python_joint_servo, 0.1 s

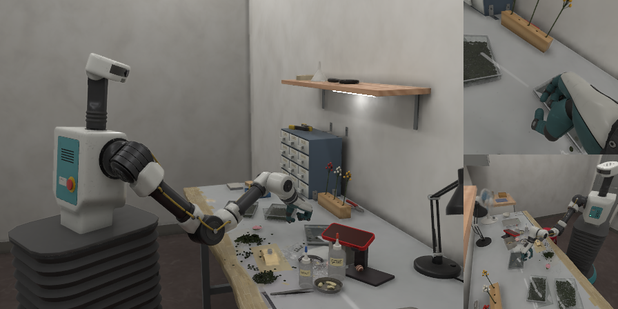R joints 43 13 81 13 -75 22, 664 -315 43, 11 24 -96, 94 -34 3, 5, tips 18 32 106, 18 61 108, 6 43 74, -10 40 66, -22 39 60. Torso joints 234. Camera -672 -1320 656, 69 69 -20, 70 -71 -3
arm.servo_j([0.743, 0.232, 1.414, 0.221, -1.304, 0.392])
arm.gripper.move(0.005)
arm.move_thumb(0.018, 0.032, 0.106)
arm.move_index(0.018, 0.061, 0.108)
arm.move_middle(0.006, 0.043, 0.074)
arm.move_ring(-0.010, 0.040, 0.066)
arm.move_little(-0.022, 0.039, 0.060)
torso.move(0.234)

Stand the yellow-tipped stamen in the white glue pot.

arm.servo_j([0.822, 0.330, 1.234, 0.335, -1.193, 0.444])
arm.move_thumb(0.018, 0.031, 0.106)
arm.move_index(0.018, 0.060, 0.108)
arm.move_middle(0.006, 0.044, 0.074)
arm.move_ring(-0.010, 0.040, 0.065)
arm.move_little(-0.021, 0.039, 0.060)
